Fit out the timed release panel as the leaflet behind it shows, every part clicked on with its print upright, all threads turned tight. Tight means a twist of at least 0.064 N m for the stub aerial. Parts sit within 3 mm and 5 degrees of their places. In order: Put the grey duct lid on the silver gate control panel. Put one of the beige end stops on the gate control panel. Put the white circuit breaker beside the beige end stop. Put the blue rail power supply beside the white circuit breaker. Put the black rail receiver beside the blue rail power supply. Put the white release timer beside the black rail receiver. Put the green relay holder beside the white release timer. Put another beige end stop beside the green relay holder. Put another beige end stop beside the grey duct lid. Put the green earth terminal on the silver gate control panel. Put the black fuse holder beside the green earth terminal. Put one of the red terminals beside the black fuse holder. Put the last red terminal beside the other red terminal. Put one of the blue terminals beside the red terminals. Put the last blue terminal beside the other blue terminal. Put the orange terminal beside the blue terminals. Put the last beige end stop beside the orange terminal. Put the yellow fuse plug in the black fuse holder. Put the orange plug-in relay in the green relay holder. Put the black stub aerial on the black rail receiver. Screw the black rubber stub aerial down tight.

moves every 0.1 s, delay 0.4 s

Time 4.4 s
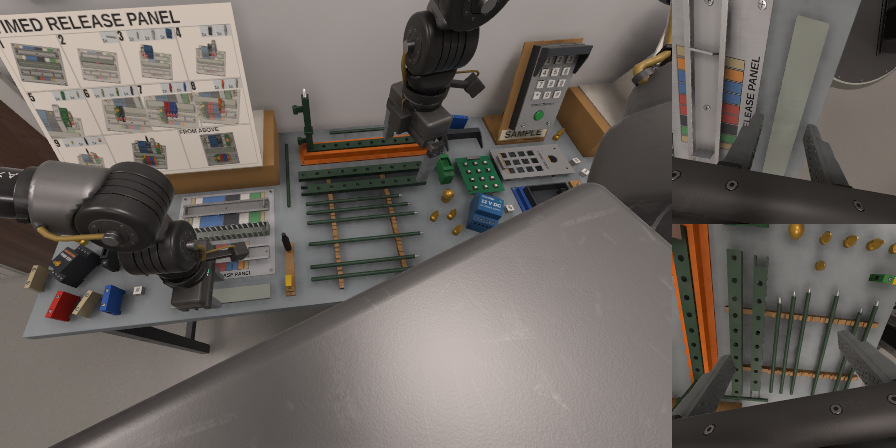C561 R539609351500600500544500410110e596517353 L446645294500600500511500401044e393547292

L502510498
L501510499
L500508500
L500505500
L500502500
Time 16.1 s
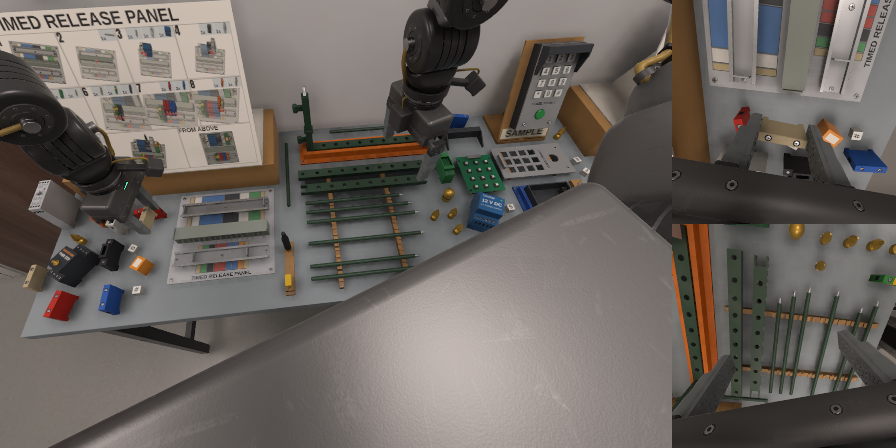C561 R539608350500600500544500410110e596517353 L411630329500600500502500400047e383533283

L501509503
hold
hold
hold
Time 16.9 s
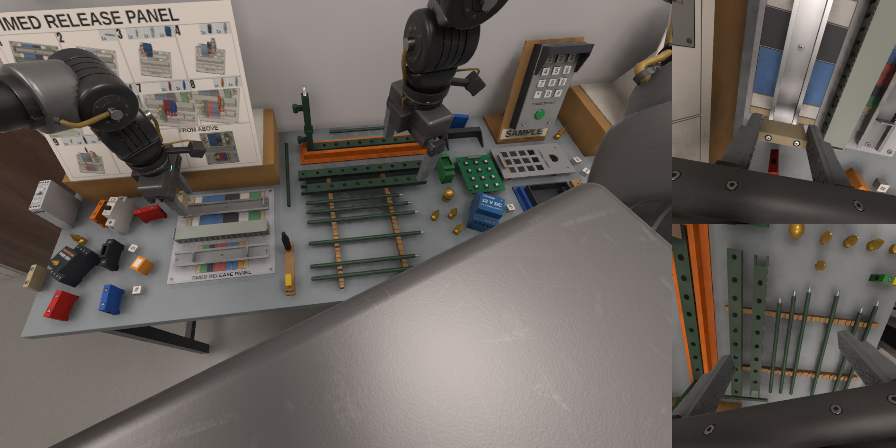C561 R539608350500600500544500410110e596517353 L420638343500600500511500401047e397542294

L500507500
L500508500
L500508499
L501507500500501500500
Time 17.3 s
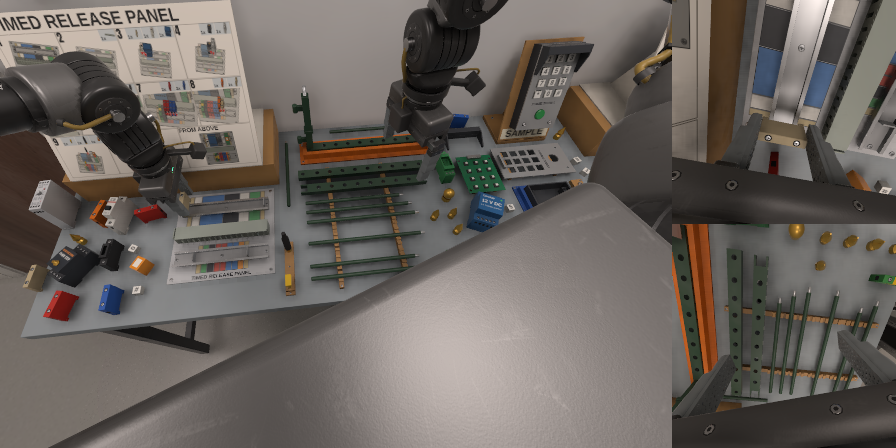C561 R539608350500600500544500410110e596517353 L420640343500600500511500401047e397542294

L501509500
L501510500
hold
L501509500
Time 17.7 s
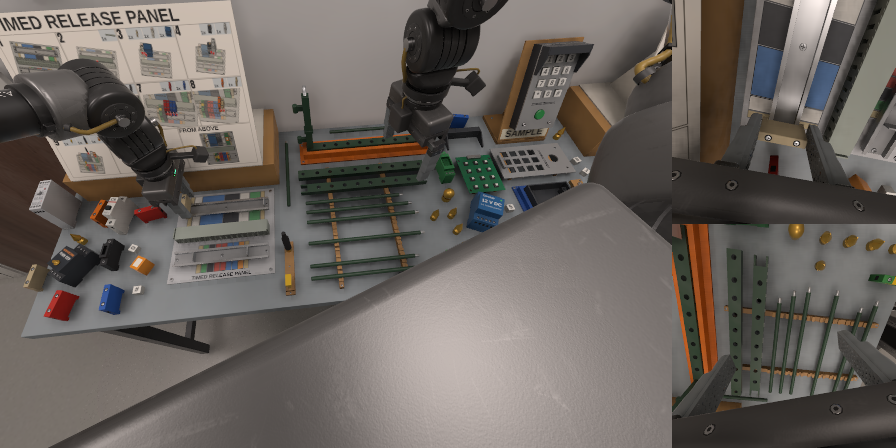C561 R539608351500600500544500410110e596517353 L420642344499600501512501401047e397544294

L501506500
L500502500
L500500500
L501498500500500500500
L501497500
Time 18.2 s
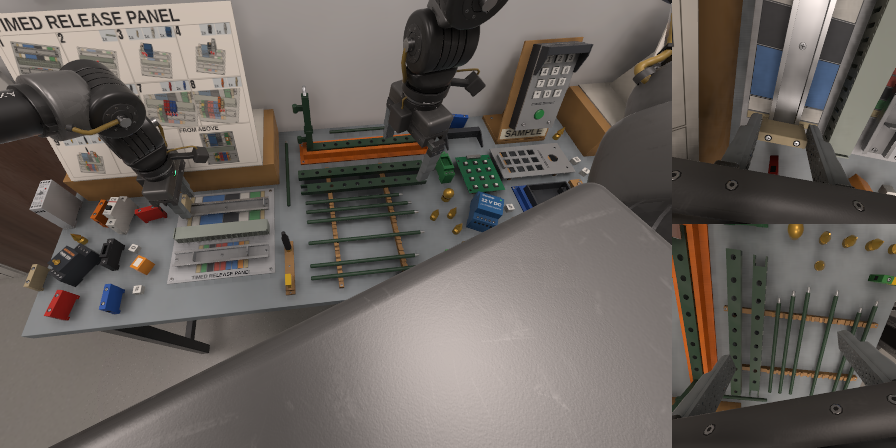C561 R539608351500600500544500410110e596517353 L420642344499600500511500401047e397545295

hold
hold
L500499500
hold
hold
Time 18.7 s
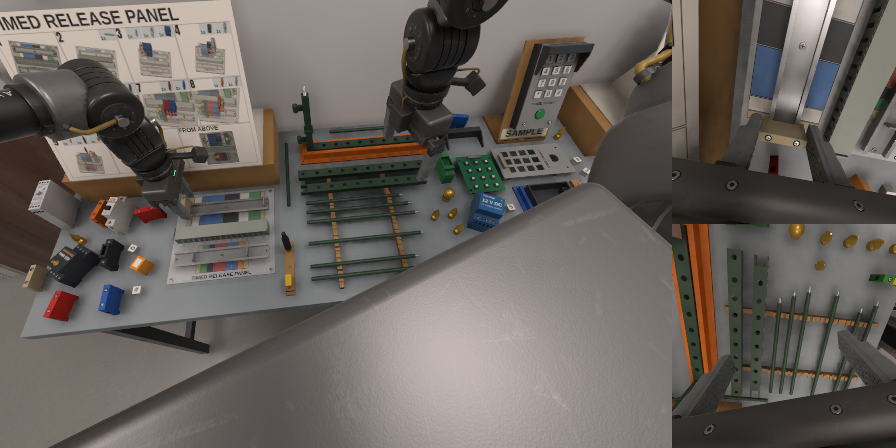C561 R539608350500600500544500410110e596517353 L420642343499600500511500401047e397544294

hold
L500500500
hold
hold
hold
L500500500500500500510
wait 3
L500498499
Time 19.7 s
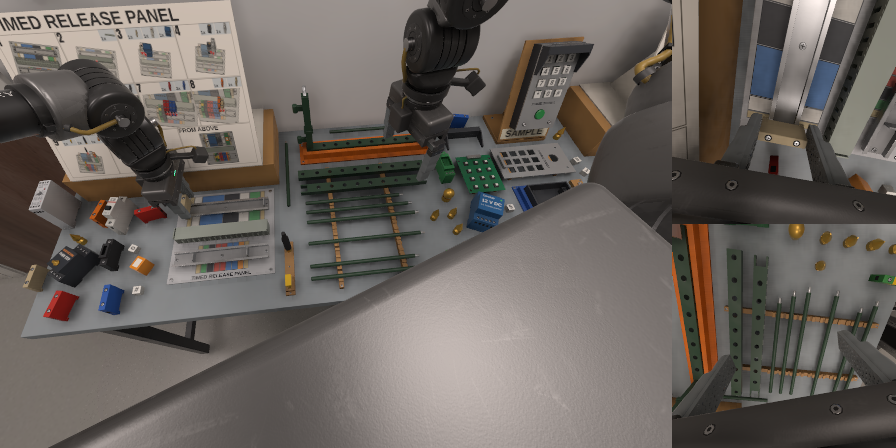C561 R539608350500600500544500410110e596517353 L420642343500600500511500401047e397544294

L500488500
L499476500
L494464499500501500500
L484459498500502500500
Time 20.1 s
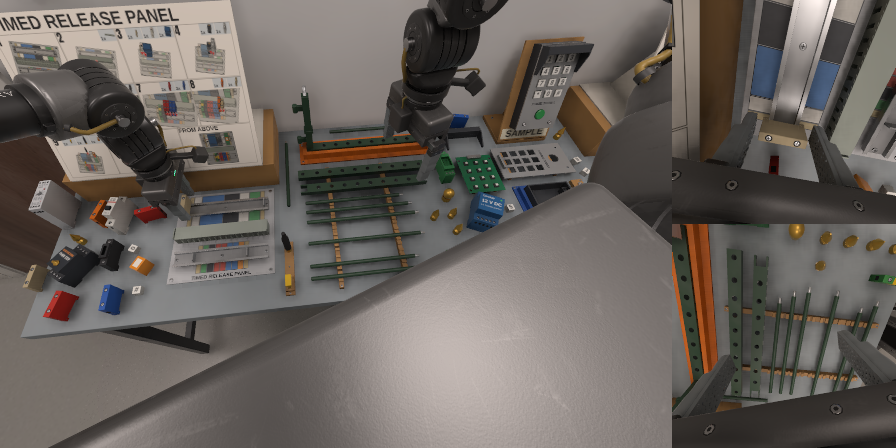C561 R539608350500600500544500410110e596517353 L420642343500600500511500401057e397544294

L468468496500504500500
L454483493499506500503
L447497492499506499500
L446502493500506499500
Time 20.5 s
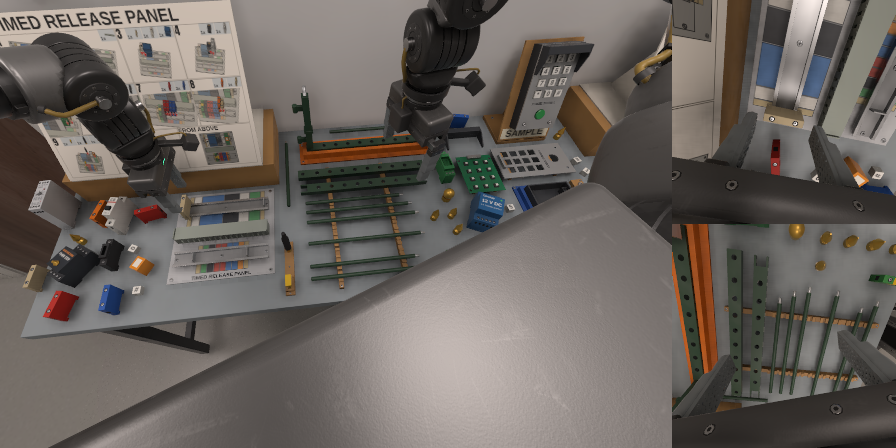C561 R539608350500600499544500410110e596517353 L418631343499600500510500401057e396538293

L451505493500506500500
L460504495500505500500
L471503496500504500500
L481502497
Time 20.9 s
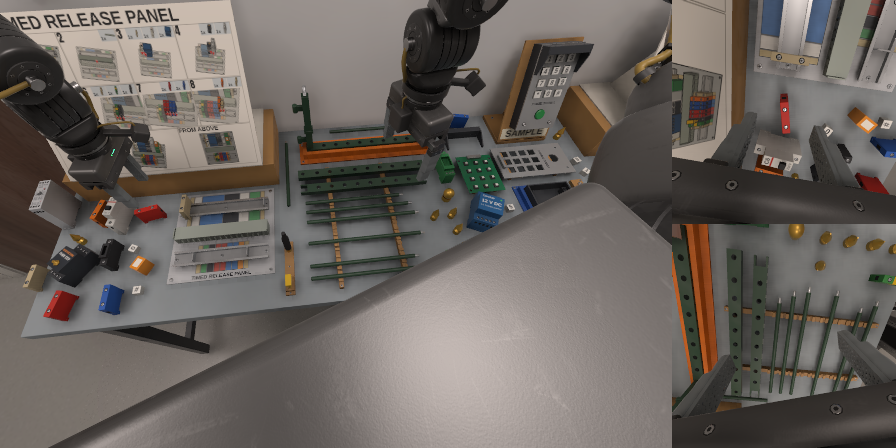C561 R539608350500600500544500410110e596517353 L400625340500600500502500400060e388531286

L491501499500501501500
L497500500
hold
hold
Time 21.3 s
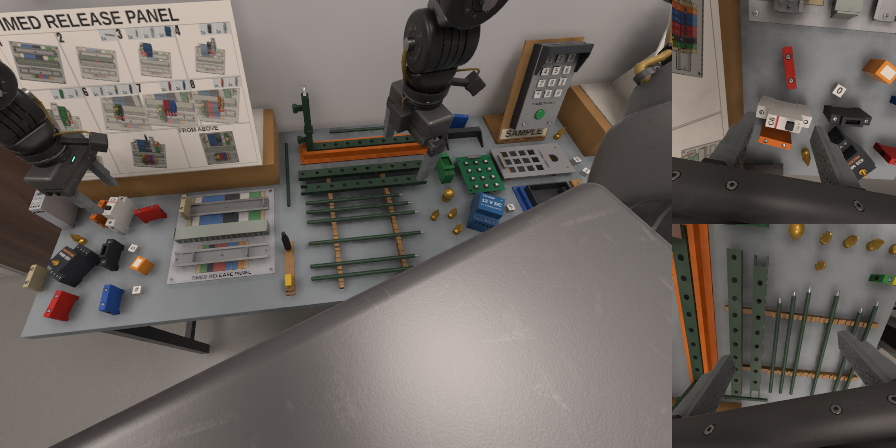C561 R539608350500600500544500410110e596517353 L384626338501600500495500400060e382533282

L500501500
L500508499501501500500
L500515499
L500520499
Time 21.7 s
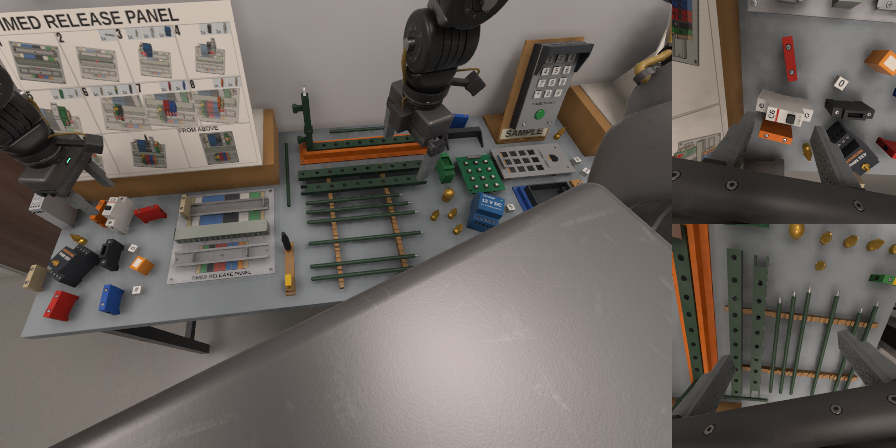C561 R539608350500600500544500410110e596517353 L383627338500600500495500400060e382533281

L500522499
L500518500
L500511500
L500505500
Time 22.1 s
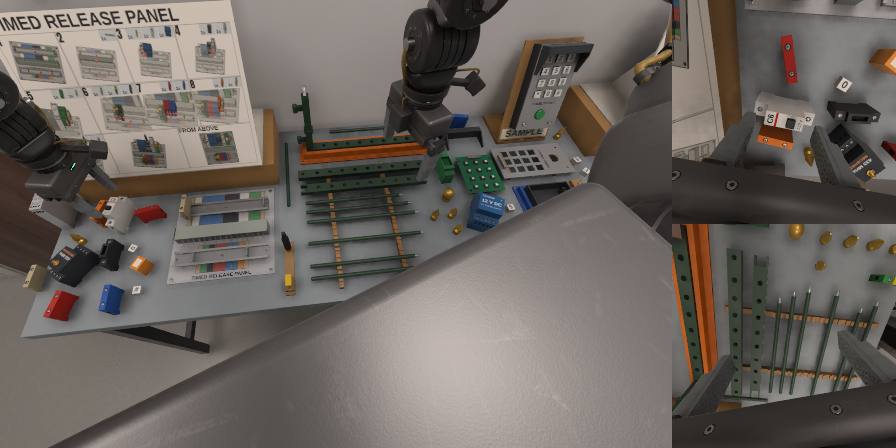C561 R539608350500600500544500410110e596517353 L383630338500600500494500400060e381534281

hold
hold
L501500499500500499471
hold
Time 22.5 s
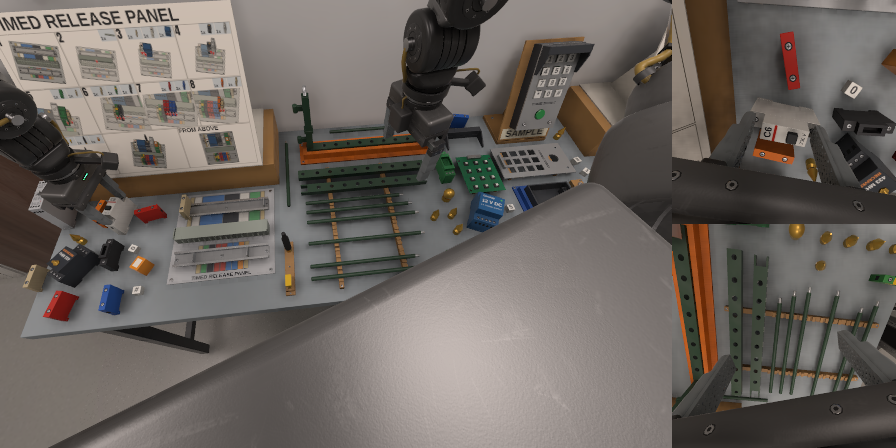C561 R539608350500600500544500410110e596517353 L383637338500600500494500400060e382539282

L500500500500500500500
hold
hold
hold
L500490500
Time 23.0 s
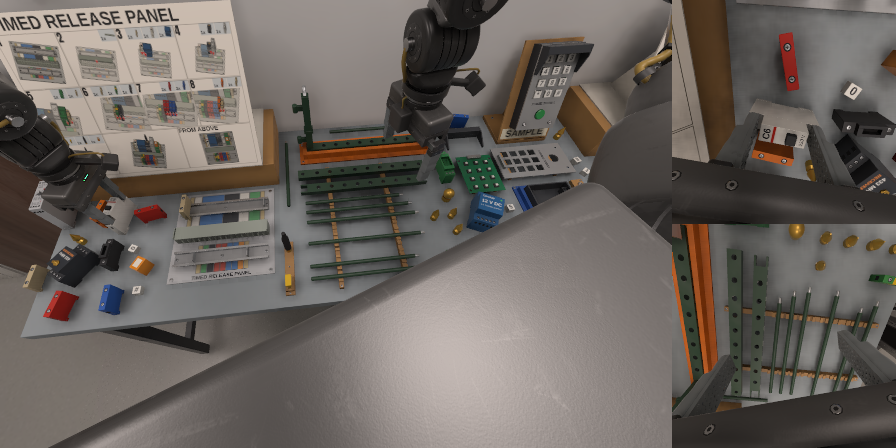C561 R539608350500600500544500410110e596517353 L383637338501600500494500400046e381540282

L501480500
L506467501500499500500
L514460501500498500500
L531468504500496500500
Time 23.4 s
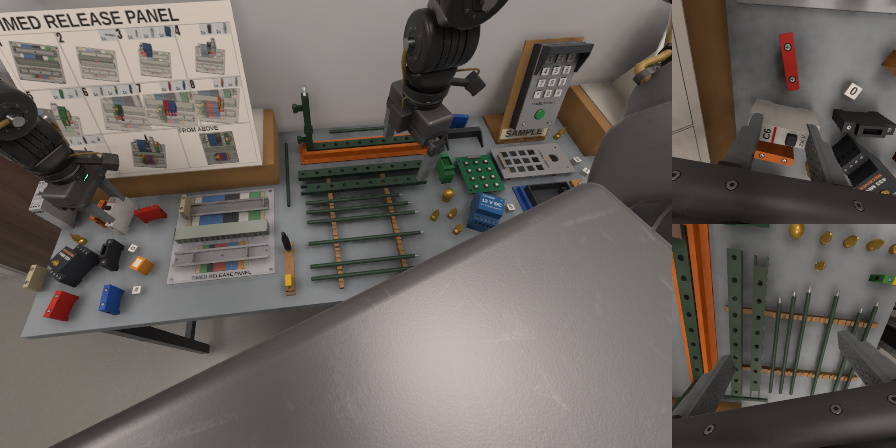C561 R539608350500600500544500410110e596517353 L383637338500600500494500400044e382540282

L546484506500495500500
L554493508499494500500
L555495509500494500500
L554497507500494500500
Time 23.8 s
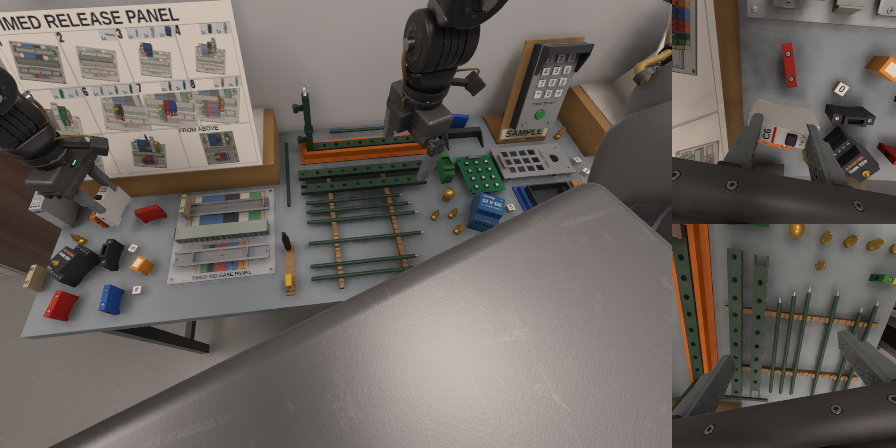C561 R539608350500600500544500410110e596517353 L386625338500600501496501400044e382532281

L552501507500494500500
L539513505500495500500
L525524503500497499500
L510526501
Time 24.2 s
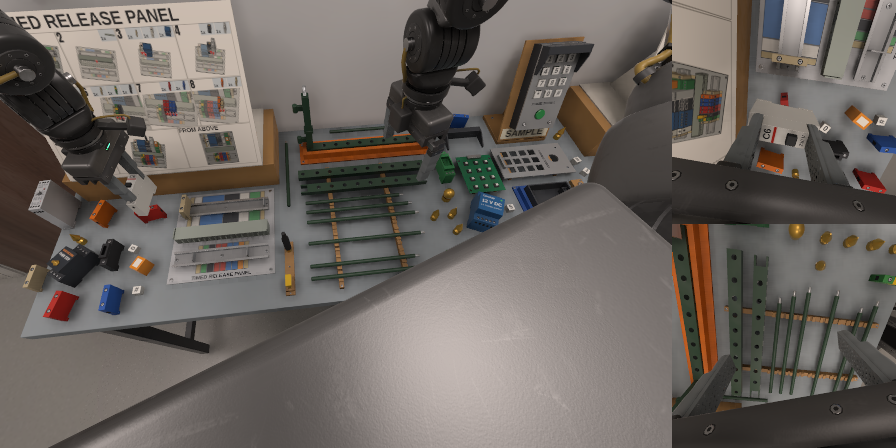C561 R539608350500600499544500410110e596517353 L406621341500600500504500400044e389529286

L502519500
L500510500
hold
hold
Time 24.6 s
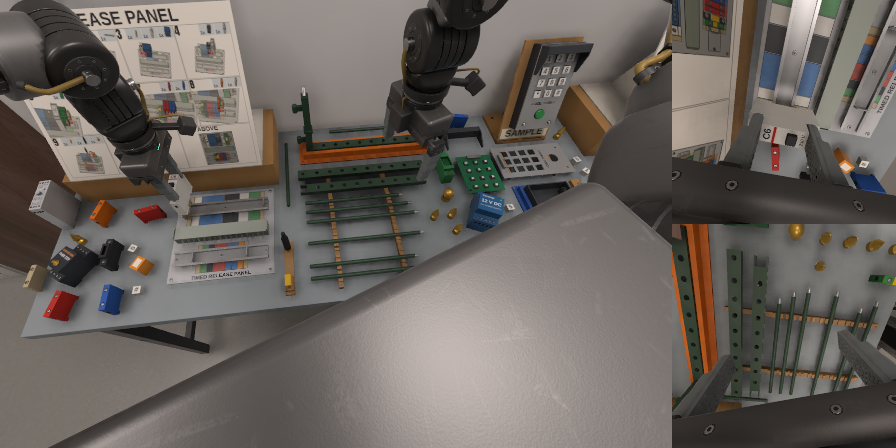C561 R539608350500600500544500410110e596517353 L422625344500600500511500401044e396533293

hold
hold
L498502499500499501500
L497504499
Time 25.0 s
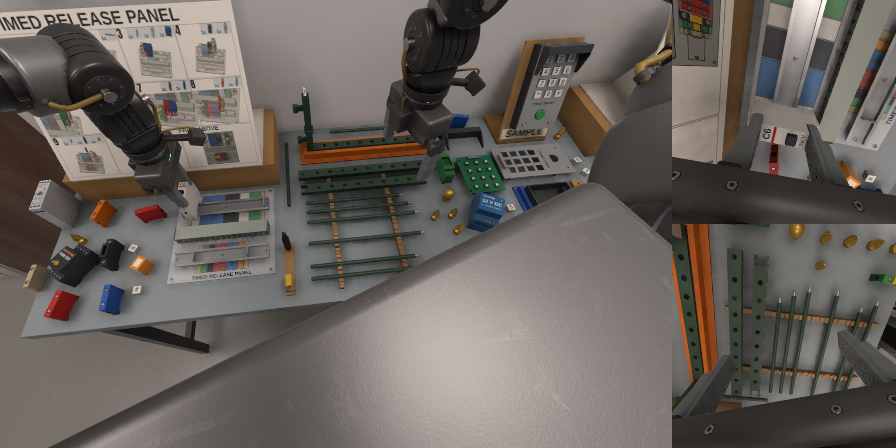C561 R539608350500600500544500410110e596517353 L424631344500600500511500401044e398537294

L498506499
L498506500
L499506500
L500506500
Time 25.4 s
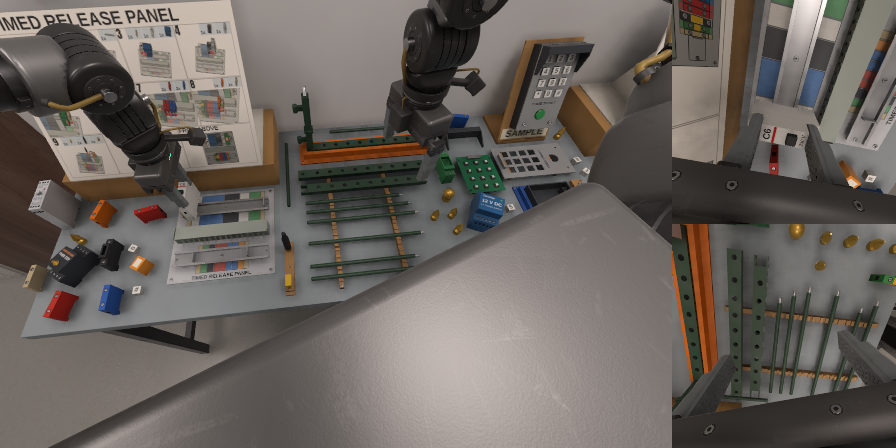C561 R539608350500600500544500410110e596517353 L423631344500600500511501401044e398537294

L500507500
L500507500500500500500
L500509500
L500510500
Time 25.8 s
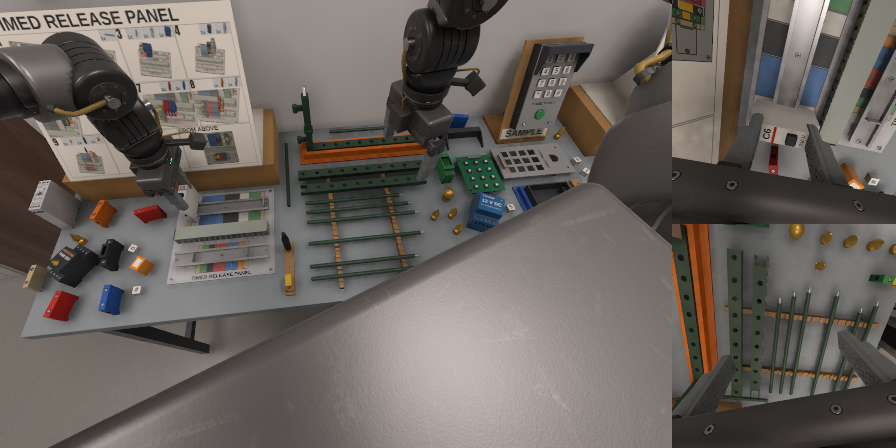C561 R539608350500600500544500410110e596517353 L422634344499600500512500401044e397539294

hold
hold
L500505500
L500502500
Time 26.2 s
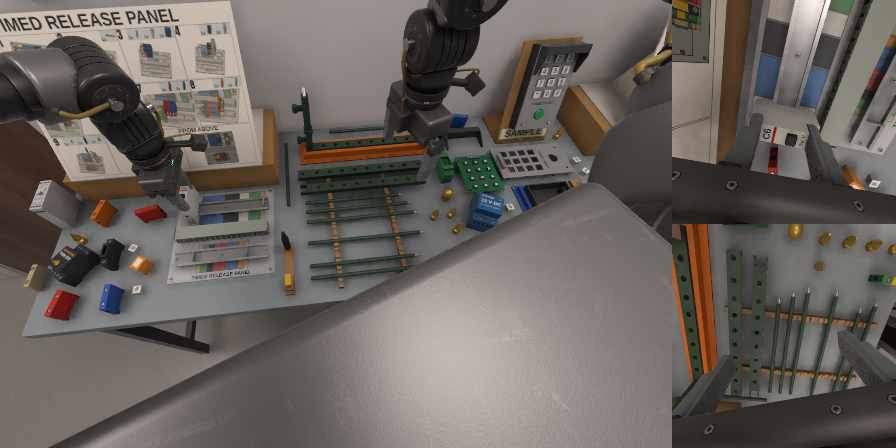C561 R539608351500600500544500410110e596517353 L422635344499600500512501401044e397540295

L500499500
L500498500
L500497500
hold
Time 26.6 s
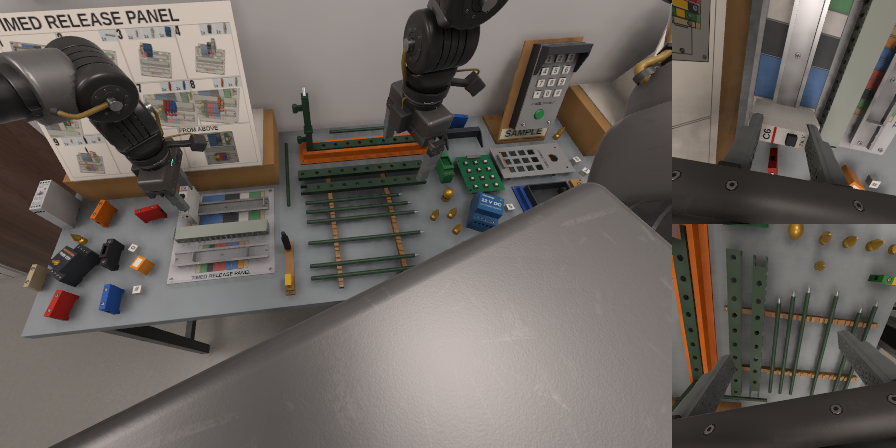C561 R539608351500600500544500410110e596517353 L422635344500600500512500401044e397540294

hold
L500499500500500500500
hold
hold
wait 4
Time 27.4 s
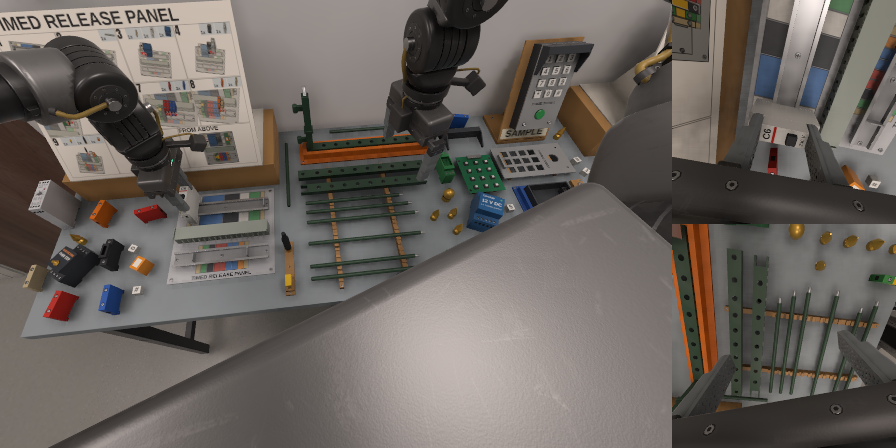C561 R539608350500600500544500410110e596517353 L422635343500600500512500401044e397540294

hold
L500500500500500500510
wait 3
R501501501500501500494 L500498499
R507505505501502500500 L500488499
R515511510501504500479 L499478498500497500500
R526519516500506500500 L497471492500488501500
